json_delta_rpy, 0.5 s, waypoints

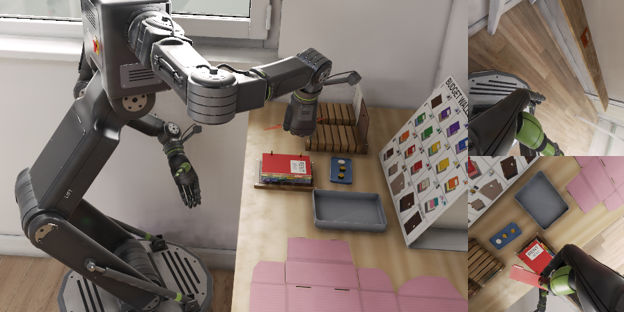R 356 -343 964, 25 81 -54, -20 -50 -84, 0, tips 15 39 125, 17 50 125, 6 45 63, -10 43 56, -22 41 51. L 175 -23 607, -40 -91 -8, -52 16 84, 96, tips 15 12 123, 21 -106 124, 4 -106 125, -13 -107 122, -28 -104 102. Base. Camera -338 -1427 1616, 37 78 -51, 91 -41 3

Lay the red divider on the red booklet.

{"right": {"position": {"x": -33.9, "y": -27.3, "z": -47.5}, "rotation": {"roll": 13.0, "pitch": -1.1, "yaw": -16.4}, "thumb": {"thumb_x": 4.0, "thumb_y": 14.0, "thumb_z": -5.0}, "index": {"index_x": 1.0, "index_y": -5.0, "index_z": -2.0}, "middle": {"middle_x": 0.2, "middle_y": -0.4, "middle_z": 0.0}, "ring": {"ring_x": -0.1, "ring_y": 0.2, "ring_z": -0.4}, "little": {"little_x": 0.6, "little_y": -0.6, "little_z": 0.3}}, "left": {"position": {"x": -0.1, "y": 0.0, "z": 0.0}}, "base": {"forward": 0.1, "left": 0.1, "turn_left": 0.0}}
